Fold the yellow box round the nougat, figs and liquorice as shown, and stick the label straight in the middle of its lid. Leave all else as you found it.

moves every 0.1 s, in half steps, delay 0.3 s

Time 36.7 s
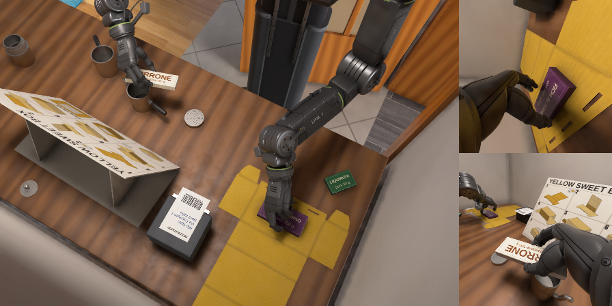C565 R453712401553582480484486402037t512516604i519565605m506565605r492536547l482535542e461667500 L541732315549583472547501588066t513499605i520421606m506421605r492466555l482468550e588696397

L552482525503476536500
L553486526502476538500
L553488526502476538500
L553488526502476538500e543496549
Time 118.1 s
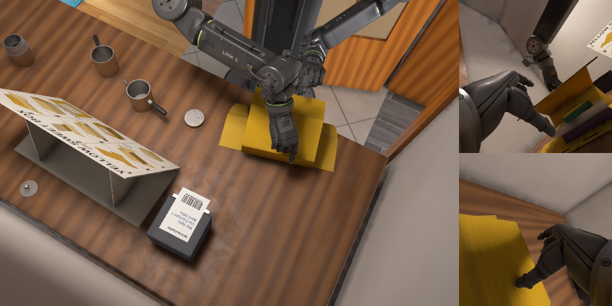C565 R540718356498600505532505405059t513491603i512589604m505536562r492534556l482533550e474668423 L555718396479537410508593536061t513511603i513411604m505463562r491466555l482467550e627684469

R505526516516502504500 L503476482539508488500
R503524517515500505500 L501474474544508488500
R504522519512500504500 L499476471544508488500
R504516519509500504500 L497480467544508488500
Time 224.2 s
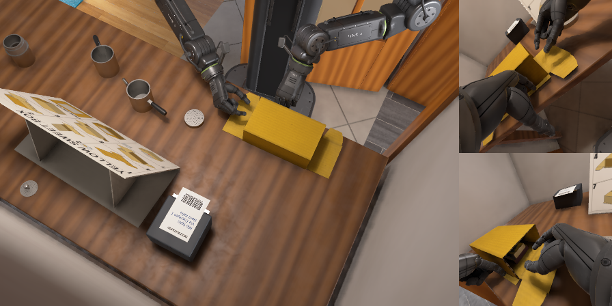C565 R514731390584548475472500404015t512520604i513559605m505536562r491534555l482533550e447682482 L547737400500600500548500588054t512511603i514424607m505463562r491466555l482467550e633685442

R493508481509490542500 L607490461500492500500
R496508481507490543500e486486450 L597494451501490502500
R496508481507490543500 L577496438503490505500
R496508481509490542500 L552498423505490509500i500499500
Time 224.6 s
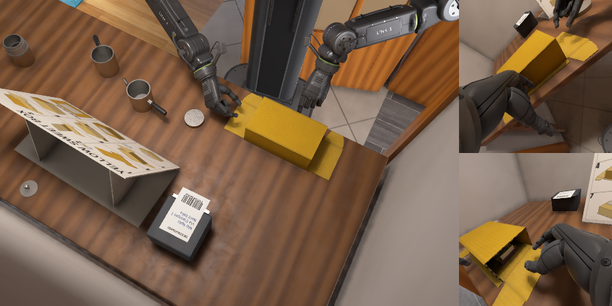C565 R510732388575564481476499403015t512520604i513559605m505536562r491534555l482533550e443679476 L565734396500600500547500588059t512511603i513414605m505463562r491466555l482467550e648671438

R498508480510490543500 L523500407505490513500
R498510480510490543500 L502502394508490516500
R499510482509490542500 L487504393508492516500
R498510480509490542500 L481506397508494516500
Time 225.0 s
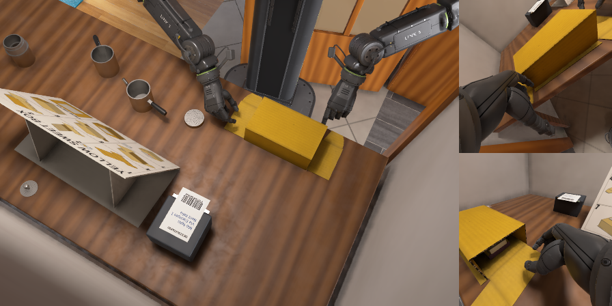C565 R509734385557581488482498402015t512520604i513559605m505536562r491534555l482533550e442677467 L578734385496600503541499591060t512510603i513411604m505463562r491466555l482467550e654663432

R499510482509490542500 L477514416505494516500
R499510482508490540500 L477520434504494514500
R500506488506494529500 L482518462
R500502496
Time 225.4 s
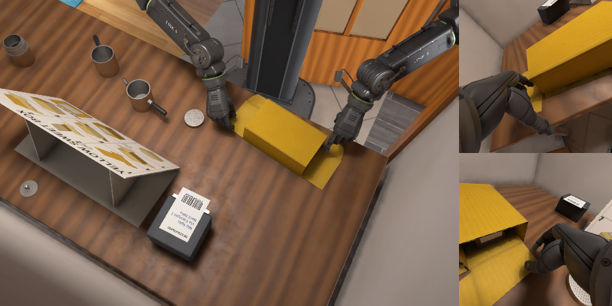C565 R508736381535593495489499401015t512520604i513559605m505536562r491534555l482533550e445677459 L576735366486599507537498593060t512510603i513411604m505463562r491466555l482467550e649666423

hold
hold
hold
hold
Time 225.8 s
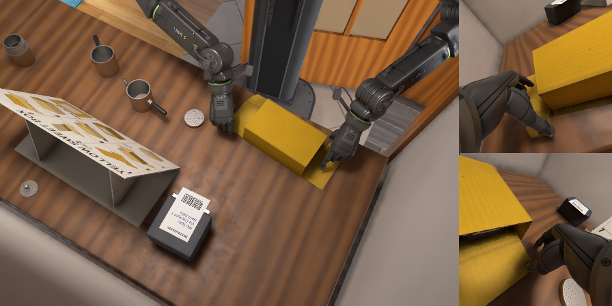C565 R507738379520598499492501400015t512520604i513559605m505536562r491534555l482533550e447677455 L573738360481598509535499593060t512510603i513411604m505463562r491466555l482467550e646668421

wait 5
Rt500499500i499501500
Rt500493501i499509501
Rt500482501i499520501 L499498503
Rt500475500i500525499
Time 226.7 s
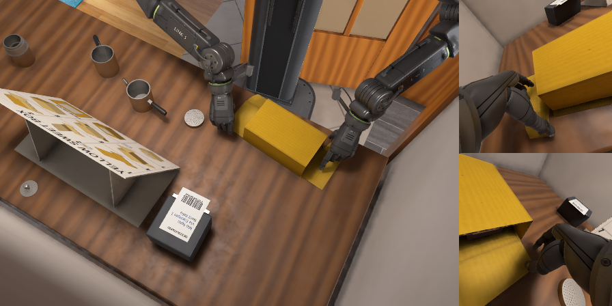C565 R507738379520598499492501400015t512520604i513559605m505536562r491534555l482533550e447677454 L573738360481598508535499594060t512510603i513411604m505463562r491466555l482467550e646668421

Rt501477498i501520497
hold
hold
hold
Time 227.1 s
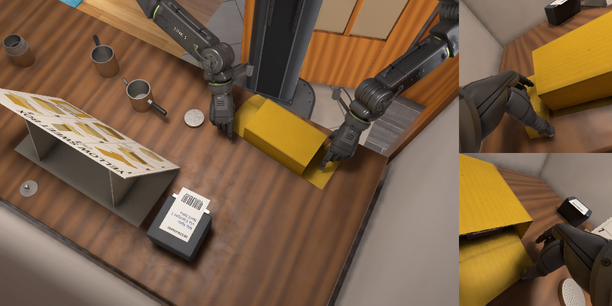C565 R507738379520598499492501400053t512495605i512586605m505536562r491534555l482533550e447677454 L573738360481598508535499594060t512510603i513411604m505463562r491466555l482467550e646668421

hold
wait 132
R515500517500514500500 L494500478499502494500
R527502533500528500500e527528519 L489502455500504488500
R537502543500540500500e541538526 L488506444499504487500
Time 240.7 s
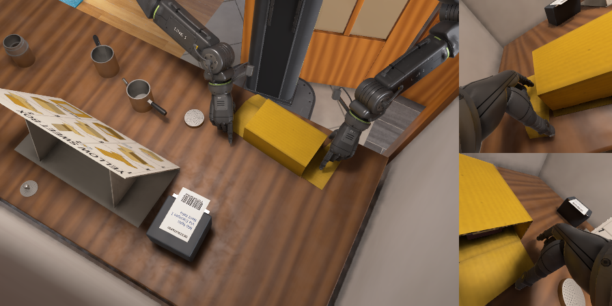C565 R507738379520598499492501400060t513489603i513587605m505536562r491534555l482533550e447677455 L573738360481598508535499594060t512510603i513411604m505463562r491466555l482467550e646668421

R537502543500542500500 L489510451499504487500
R532506537498536501500 L492516467
R526512531498528501500 L495520484499502494500
R518518522500518500500 L497516495
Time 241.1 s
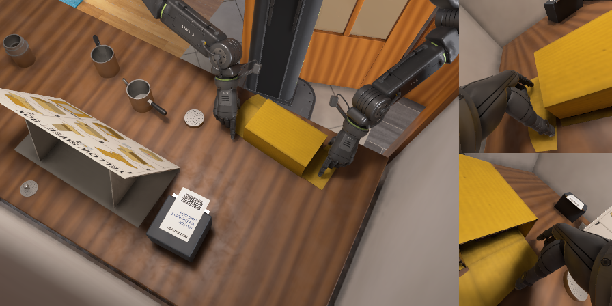C565 R512738384520598496476501403060t513489603i513587605m505536562r491534555l482533550e453682458 L571739353487599508537497593060t512510603i513411604m505463562r491466555l482467550e640670415

R509522515500510500500 L498510501499500498500
R502518511 L501510509
R497512514500500500500 L500510516502498499500
R492508521 L499508529502496499500
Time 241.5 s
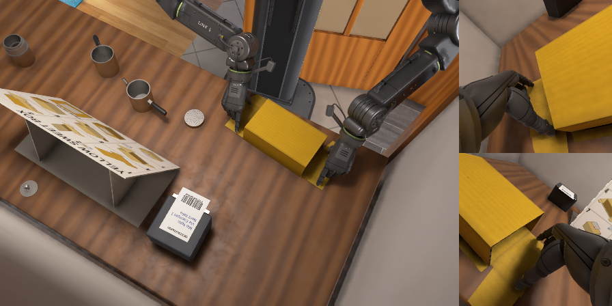C565 R516740389519598493461501408060t513489603i513587605m505536562r491534555l482533550e458686462 L571741349490599507538497592060t512510603i513411604m505463562r491466555l482467550e638672414

R487508529503496501500t498500500 L495508538503494498500
R482508536501494502500 L489506548503494498500
R476508542501492502500t496499500i498500500 L486506558502494499500t502501500i501505502
R472508547500492500500t495499499e463486532 L483506561502494499500i501507503e503512528
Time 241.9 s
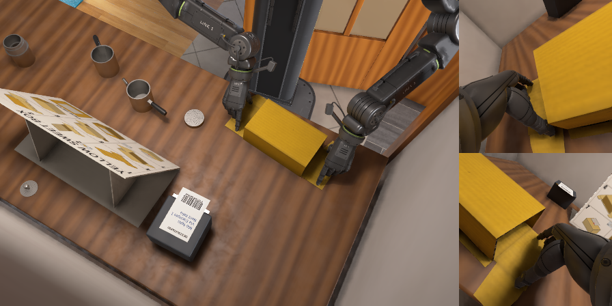C565 R515741391519598492460501408060t516490604i514589604m505536562r491534555l482533550e457686464 L571741351490599506537498593062t512510603i512407602m505463562r491466555l482467550e639673416

R469508549i497499500e461482533 L480506563502494499500i501508503
R465508551500494500500t494499499 L476506565503494501500i501509504
R463508550501494502500 L474506565503494501500
R459508548501492502500t494500499 L470506562502494499500i502510504
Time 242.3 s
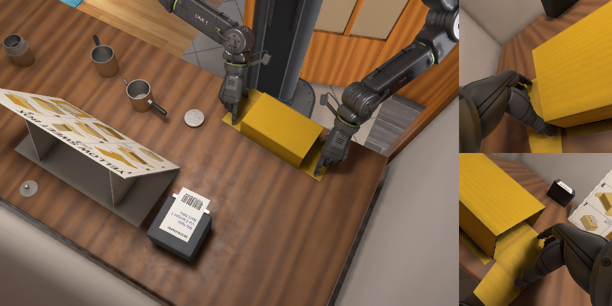C565 R512741397519598493464501407061t516490603i514590603m505536562r491534555l482533550e451684469 L568741360490599506533498594063t512510603i512407602m505463562r491466555l482467550e640675421

R456506543501492502500i498497501 L464506557502494499500i502510504
R453506535 L462508549503494498500t502499499
R453506526500494500500t494501500 L462508541504494500500
R456506520t496502500i498496501 L464508533t501498500i502510503
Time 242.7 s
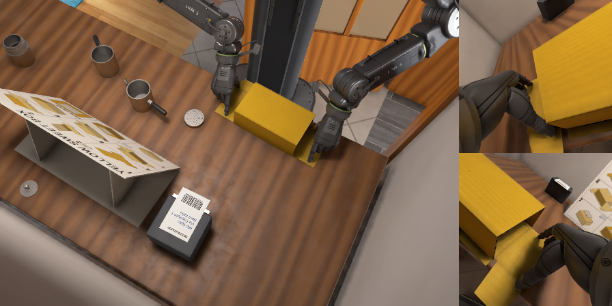C565 R506741405520598494467501405063t513489603i513591603m505536562r491534555l482533550e445680475 L564741370489599505530498595063t513512603i512409603m505463562r491466555l482467550e638678427

R461506516500496500500i498496501 L470508527t500498501
R472506512t496504500i498496501 L479508520503498498500t500499501
R484506508503498501500t498504500 Lt496499501i503510504
Rt496504500 Lt498500501i503511504
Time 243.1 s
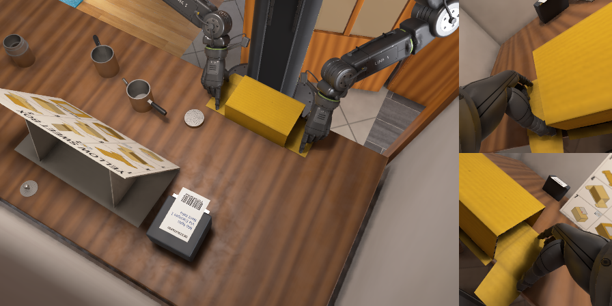C565 R499741409520598494470500404063t511488602i513590603m505536562r491534555l482533550e439676479 L558741375489599505526498596061t514510602i512410603m505463562r491466555l482467550e634682431

Rt499503501i498495502 Lt500500501
R497506502t499503501 Lt499500500
Rt502502501 Lt499500500i504510504
R497496502t500503500 L498498508
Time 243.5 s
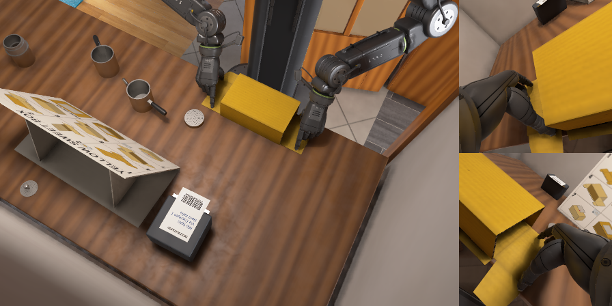C565 R497741410520598495471500404061t510490602i513590603m505536562r491534555l482533550e438675480 L556741377489599505525498597061t513510603i512410603m505463562r491466555l482467550e633683431

R498478504t501503501 L498480508
R499470503t500503501i498496501 L499472505
R499476503500500500500t501499501i499500500e490490495 L501476502
R501488502t501498501i501504499 L501486502i498494498
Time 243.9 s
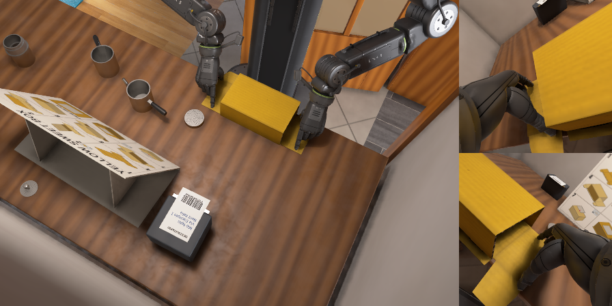C565 R496741410519598495471501404058t511491602i512587604m505536562r491534555l482533550e438675480 L556741377489599505525498597059t513510603i514413605m505463562r491466555l482467550e633683431

Rt499498500i501505498 Li497491497
Rt500498500i501503499
Rt501499500
Ri501503499
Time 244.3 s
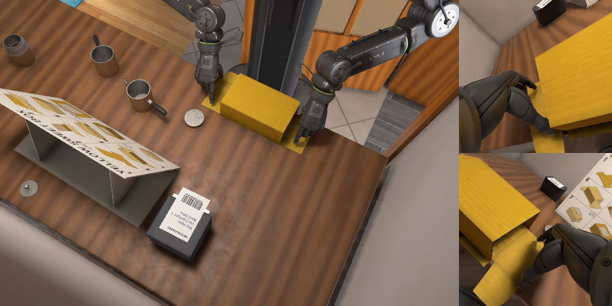C565 R496737410519598495471501404058t512491603i512586605m505536562r491534555l482533550e436673479 L556737377490599506526497597057t513510603i515417606m505463562r491466555l482467550e634682430

R501494502t501503501i500497501 L502500503498502501500t500498501i500507501
R502472499496496505500t500508501i500491496 L509496511493506500500t500493501i500513495
R501448497492492510500t500510498i500488491 L520492521488512500500t500490498i500516488
R502434496490488511500t500511492i500490487 L525490527483516499500t500489493i500511487
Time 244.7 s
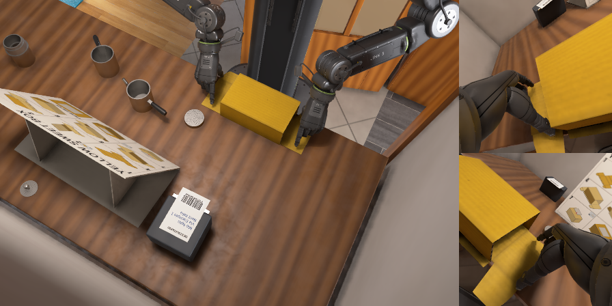C565 R496737410520598495471501404058t512490603i513586605m505536562r491534555l482533550e436673479 L556737377490599506526497597059t513510603i513414604m505463562r491466555l482467550e634682430

R506432494488486512500t501512487i501491490 L527490530481518500500t500492494i500509493e543470517
R512440488491484512500t500510489i501490495 L527490530480518498500i501510498
R519452484493482511500t500511493i501490498 L526490528480518498500t501501491i501505500
R527466479495478510500t501510498i501495500 L526492528480518498500t500498488i501505499
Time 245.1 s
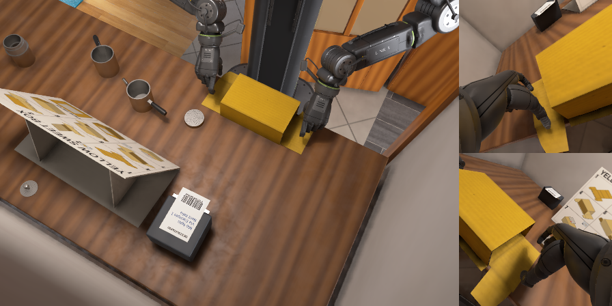C565 R497727409514599491477494403035t513505597i513570593m505536562r491534555l482533550e434671479 L559736381491600498534505594034t512495605i513432592m505463562r491466555l482467550e640678433

R534478475496476512500t500502499i500497499 L525494530481516500500t500491491
R539486472497476511500t500502499i501495498m500500499r500500499l500500499e514508454 L524498528480514502500t500490494i500502500
R541492471497476511500t500501500i500499500m499500500r500499500l501500500e517508450 L521502527480510505500t501490497
R542492468498476508500t501503500 L518508526477506509500t500500499i500502499
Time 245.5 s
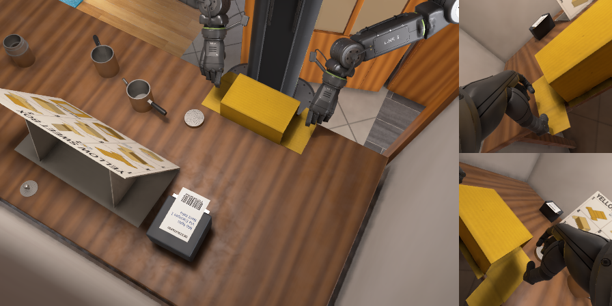C565 R500720405509599488490489401020t514516591i514561591m505536562r491534555l482533550e435671474 L564734385491599488544515589026t513491593i514440591m505463562r491466555l482467550e646673437

R543492470498476508500t500501500i500499500m500500501 L515512526477502512500t500503500i500499500
R544494469498478508500t500501500i500501500 L514516527477500512500t500499500i500499500
R550498470498482508500t500501500r500501500 L514516527477500512500
R553504468499486505500 L513518525477500512500e475510587
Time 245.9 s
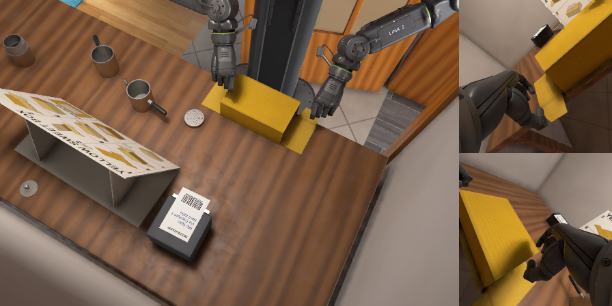C565 R507719400504599488505488401017t514518590i514559591m505536562r492533556l483533550e438673466 L567735389486596475547528584020t513485590i514441591m505463562r491466555l482467550e649671446

R558510468 L512520521477500512500i500503500
R554514470 L509522515478500511500t500495499i501507498m500500498r500500498l500500498
R549518473 L505530513482500509500t500499500i500499500m499500500r500500501l501500500
R535522481e534514475 L502536508485500507500r500500501e471520522
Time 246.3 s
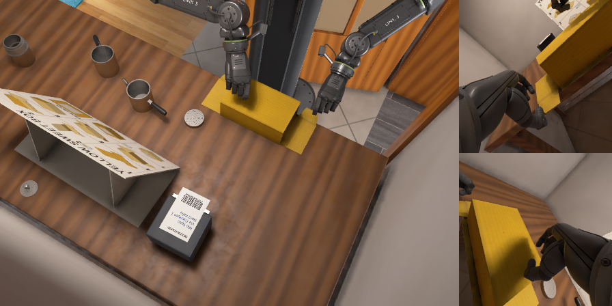C565 R516720394502599488514488402016t514519590i514560591m505536563r492534556l483533550e445676458 L569738392479590462544543579018t514482590i514441591m505463562r491466555l482467550e645673461

R523522488 L498536501488500507500i499496501m500500501l500500501e483518491
R513516495 L496524498
hold
L498502501498500501500
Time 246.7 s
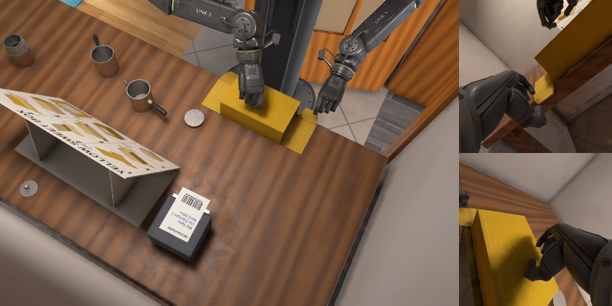C565 R523723390502599488515488402016t514519590i514560591m505536563r492534556l483533550e451679453 L570743393475585454541552574016t514481590i514440591m505463562r491466556l482467550e640676467

hold
hold
hold
R498504501 L493500488
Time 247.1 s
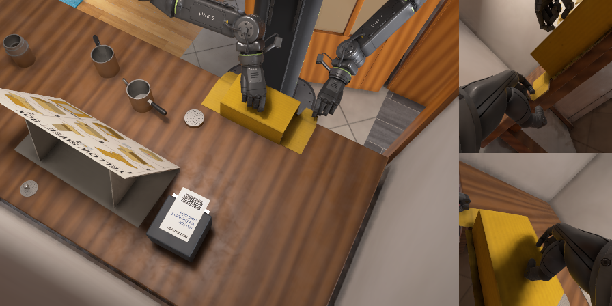C565 R524725390502599488515488402016t514519590i514560591m505536563r492534556l483533550e452680453 L569745393473584453541554573017t514481590i514440591m505463562r491466556l482467550e639676465

R500510500 L487498478
R500514500 L484494470
R500514500 L485490472502500499500
L486484476503500498500
L487478478505500497500
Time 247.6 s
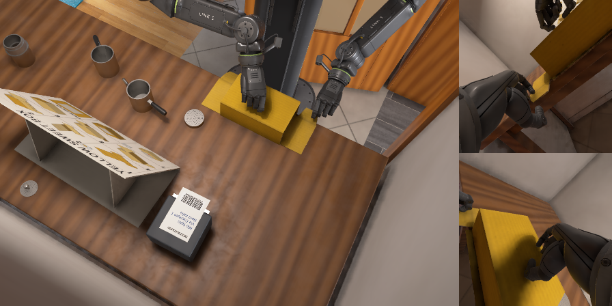C565 R524726389502599488515488402016t514519590i514560591m505536563r492534556l483533550e453680453 L568745390473584453541554573017t514481590i514440591m505463562r491466556l482467550e637678465

L488474479505500497500
Rt501499502 L489474481505500497500e487506510
L491480489e493504504
Rt501498502 Lt501499500e497502502
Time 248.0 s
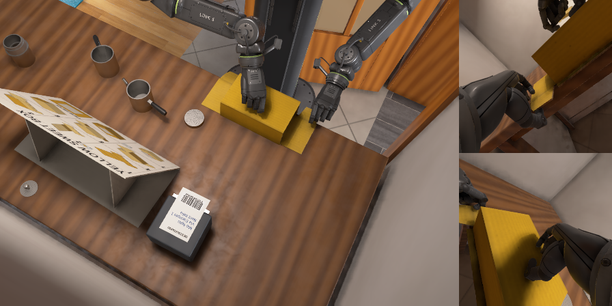C565 R524726390502599488515488402016t513520589i514560591m505536563r492534556l483533550e453680453 L566742386475585455541552575017t514482590i514440591m505463562r491466556l482467550e633680467

Rt501497503 L497496499502502499500e498502501
Lt501498500
hold
Rt501496503
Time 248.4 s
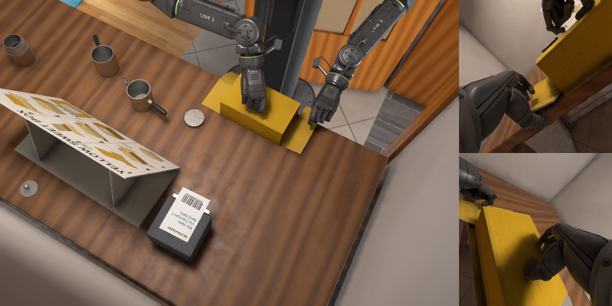C565 R524726389502599488515488402015t513521589i514560591m505536563r492534556l483533550e453680453 L564739384475587456542550576018t514482591i514440591m505463562r491466556l482467550e633681468

hold
R499508503t502496503 L497498495505500497500t500499499i500505500
Rt502495503 L497498490519500489500
R499510503 L498502485533502480500i500505500
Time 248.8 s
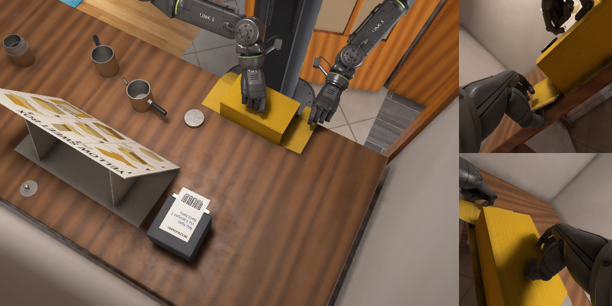C565 R524726389502599488515488402015t513520590i514560591m505536563r492534556l483533550e453680453 L564739384475587457543550576018t514482591i514440591m505463562r491466556l482467550e632681468

L501506486541502475500i500505500
Rt502494503 L502508485545502473500i501505500
Rt502494503 L499506487545502473500i501505500
Rt502493503 L497504488543502474500i501505500
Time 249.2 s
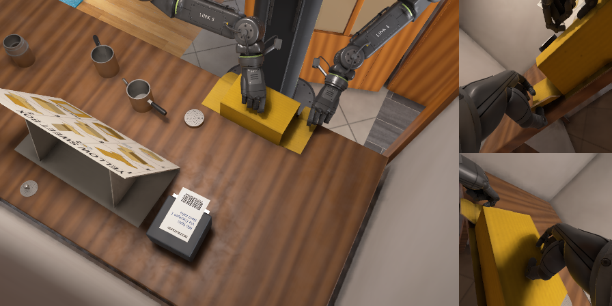C565 R524726389502599488515488402015t513521590i514560591m505536563r492534556l483533550e453680453 L564740382481592467545538580015t514482590i514445592m505463562r491466556l482467550e642678449

L495502487543502474500i500505500
L496500489536502478500i500505500
Rt503493503 Li500505500
L499498498510502494500t499498500i500501499
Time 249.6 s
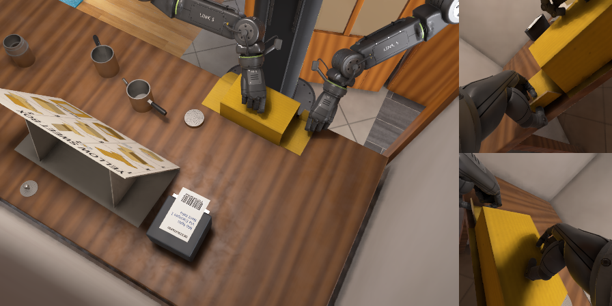C565 R524726389502599488515488402015t513520590i514560591m505536563r492534556l483533550e453680453 L564741381495599491549510586012t514482590i516452592m505463562r491466556l482467550e643675431

Lt500495499i501502498m500500499r500500499l501500499
Lt500492498i501504496m500500497r500500497l501500498
Lt500492497i501506496
Lt500493497i501506497m500500497r500500498l500500498
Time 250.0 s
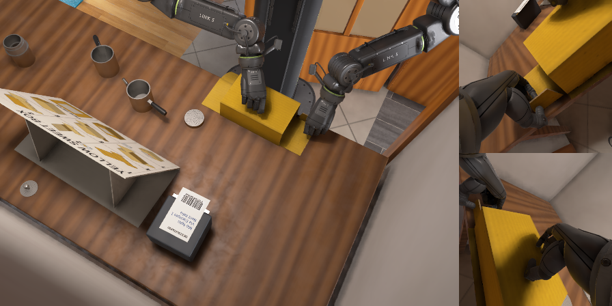C565 R524726389502599488515488402016t514519589i514560591m505536563r492534556l483533550e453680453 L564741380502600504550495586009t514481591i516456591m505463562r491466556l482467550e642675426

Lt501493497i501505499m500500497r500500498l500500498
Lt501493498i501505499r500500498
Lt501493497i501506498m500500497r500500498l501500498
Lr500500498
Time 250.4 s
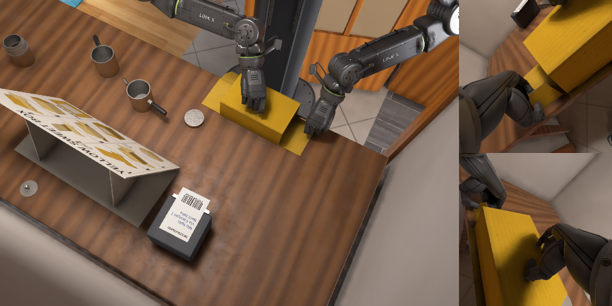C565 R524726389502599488515488402016t514519590i514560591m505536563r492534556l483533550e453680453 L564741380503600504551495586000t515474590i517460588m505463558r491466553l482467548e642675426

Rt503494502 Li501505497m500500498r500500498l500500498
Lm500500498r500499498
Lm500499498r500499498l500499498
L496496500505500504500
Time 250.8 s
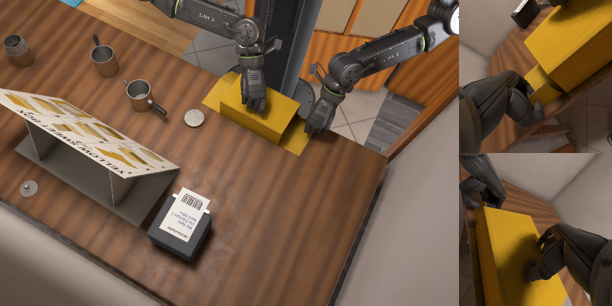C565 R524726389502599488515488402016t514519590i514560591m505536563r492534556l483533550e453680453 L564741380503600504551495586000t515474591i517461589m505463555r492466550l483467546e642675426

Rt503495502 L490486503513502513500
Rt503495501 L486478504518504522500
L482474509519504528500t501493496r500499499l500499499
L479474512518502531500
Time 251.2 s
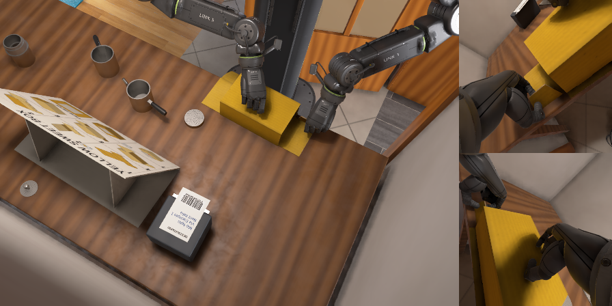C565 R524726389502599488515488402017t513519589i514560591m505536563r492534556l483533550e453680453 L564740380500600507551494586000t514474591i517462589m505462553r492466548l482466543e642674425

Rt504496500 L479476515518500534500
L478478518515498533500
L477482521514498531500
L476486522513498530500
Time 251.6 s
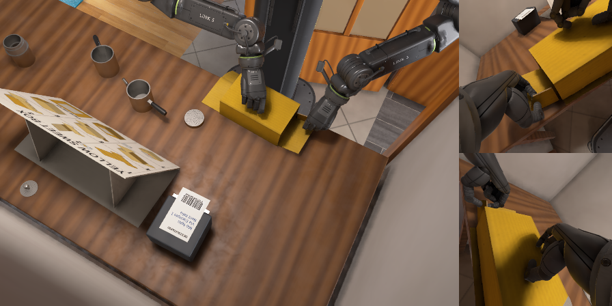C565 R524727389502599488515488402017t513518589i514560591m505536563r492534556l483533550e453680453 L561736382484597519553493584000t514473590i517461590m505462553r492465547l482465543e646669423

Rt504496501 L474488523512498528500
Rt504495501 L477492521509498523500i501506495r500499500
L485494514505500513500
Lt502491497i502509494
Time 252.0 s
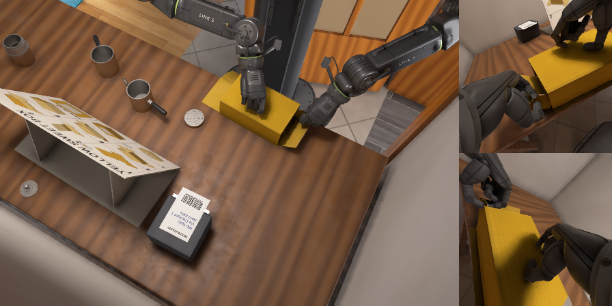C565 R524727389502599488515488402017t513518588i514560591m505536563r492534556l483533550e453680453 L556733386467591525553496584000t514473590i517461590m505462553r492465547l482465543e648667423

Rt505495501
hold
Rt505494501
R500508504
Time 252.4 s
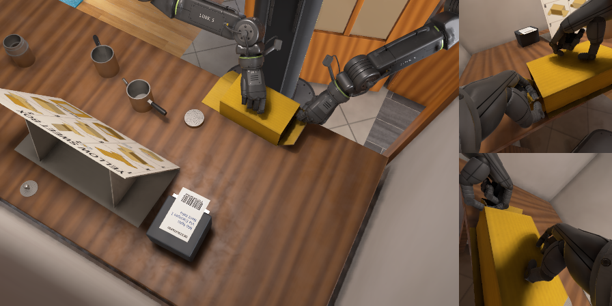C565 R524727389502599488515488402018t513518589i514560591m505536563r492534556l483533550e453680453 L555732387462589527553497584000t514473591i517462590m505462553r492464547l482465542e648667424

Rt506494501
Rt505494501
hold
Rt504494501
hold
Rt504493501
hold
Rt503493501
hold
Rt503493501
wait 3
Rt503492501
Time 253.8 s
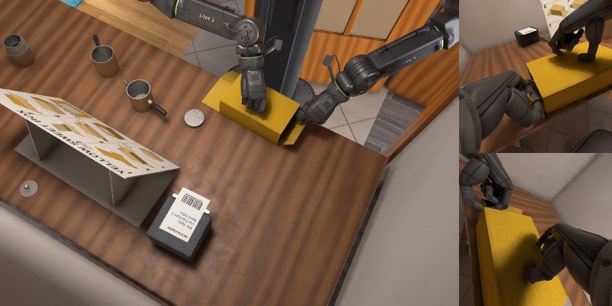C565 R524726389502599488515488402019t513516590i514560591m505536563r492534556l483533550e453680453 L555732387462589527554497584000t514473591i517462590m506462553r492464547l482465542e648667423

hold
Li502508492
Rt504492501 Lt501495498i501505496
Rt503494500 Lt500499500i500501500
Rt503494500 Lt500501500i500499501
Lt500502500i499498501
Lt500502499
Rt503492501 Lt500503499i499497500
Lt500507501i499489501m500501502r500501502l500501501
Rt503493500 Lt500512500i498482500m500500504r500502506l500502504
Rt503494500 Lt499509501i498484500m500502505r499501506l500501503
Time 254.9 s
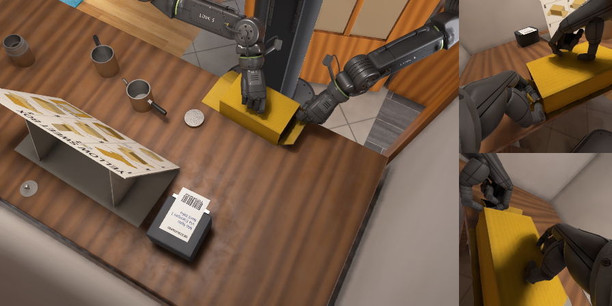C565 R524726389502599488515488402019t513516590i514560591m505536563r492534556l483533550e453680453 L555732387462588527554497584003t514477590i516459591m506462553r492464547l482465542e648667423

Lt500502499m500500505r499501506l500501505
Rt505494500 Lt500497499m500500505r499500504
Rt503493501 Lt501495499l501500503
Rt503494500 Lt500496500m500500502r500500501
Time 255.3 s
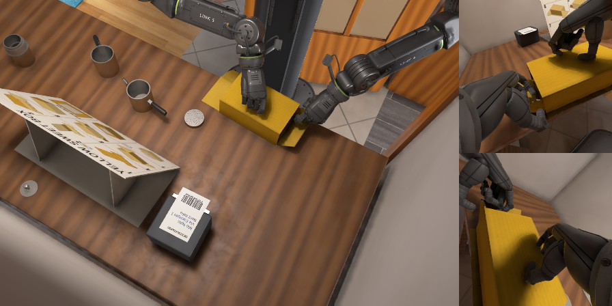C565 R524726389502599488515488402020t513516590i514560591m505536563r492534556l483533550e453680453 L554733387462588527554497584021t513487591i514441592m506464558r491466553l482467547e648667424

Rt503493501
Rt503495500 Ll500500501
hold
hold
Rt503493501
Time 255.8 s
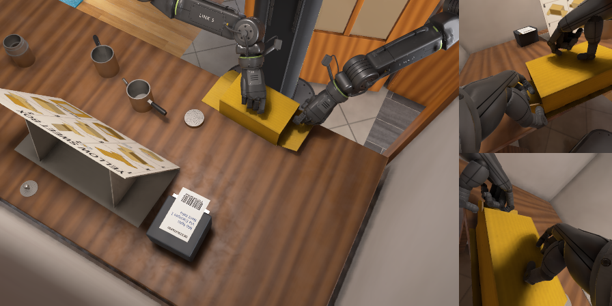C565 R524726389502599488515488402020t513515590i514560591m505536563r492534556l483533550e453680453 L554733387462588528554497584016t514481591i514440592m506464562r491466555l482467550e648667423

Rt503494500
Rt503493501
Rt503495500
hold
hold
hold
Rt503493501
Rt503494500
Rt503493501
hold
Rt503495500
hold
hold
Rt503493501
Rt503495500
Rt503493501
Rt503495500
hold
hold
hold
Rt503493501
Rt503495500
Rt503493501
hold
Rt503495500
hold
hold
Rt503493501
Rt503495500
Rt503493501
Rt503495500
hold
hold
hold
Rt503493501
Rt503495500
Rt503493501
hold
Rt503495500
hold
hold
Rt503493501
Rt503495500
Rt503493501
Rt503495500
hold
hold
hold
Rt503493501
Rt503495500
Rt503493501
Rt503495500
Rt503493501
Rt503495500
hold
hold
Rt503493501
hold
Rt503495500
Rt503495500
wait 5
Rt503493501
Rt503495500
hold
hold
hold
Rt503494501
Rt503495500
Rt503494501
Rt503495500
Rt503494501
Rt503495500
Rt503493501
hold
hold
Rt503495500
hold
hold
hold
hold
Rt503493501
Rt503495500
L501488502
Rt503495500 L501474502
L503466501
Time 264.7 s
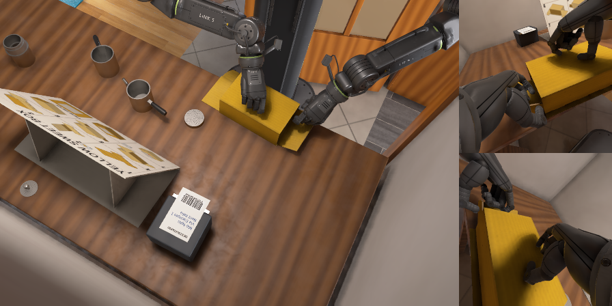C565 R524726389502599489515488402021t513515590i514560591m505536563r492534556l483533550e453680453 L554733387462588528554497584016t514481591i514440592m506464562r491466555l482467550e648667423

Rt503494501 L506464494498500501500
Rt503495500 L515476467490498503500
Rt503494501 L525490441481494504500
L535510426478494506500
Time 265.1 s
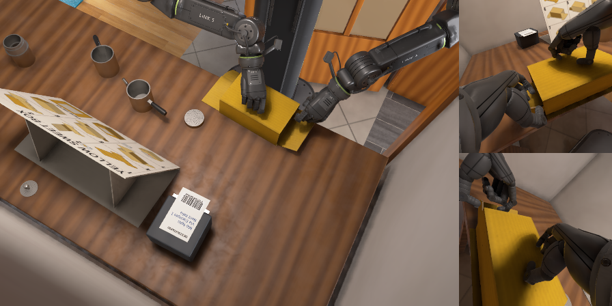C565 R524726389502599488515488402020t513515590i514560591m505536563r492534556l483533550e453680453 L555728387462588527554497584016t514481591i514440592m506464562r491466555l482467550e649665423

Rt503495500 L538524428480494505500
L538540442483496503500
L534552456489496502500
L524562474
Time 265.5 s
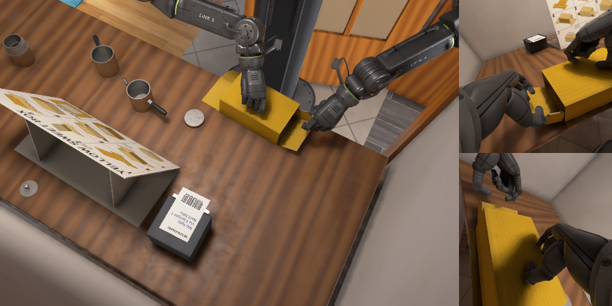C565 R524726389502599489515488402021t513515590i514560591m505536563r492534556l483533550e453680453 L560729375458589517551508586016t514481591i514440592m506464562r491466555l482467550e651663421

Rt503494501 L515564486
Rt503495500 L507546496
Rt503494501
Rt503495500
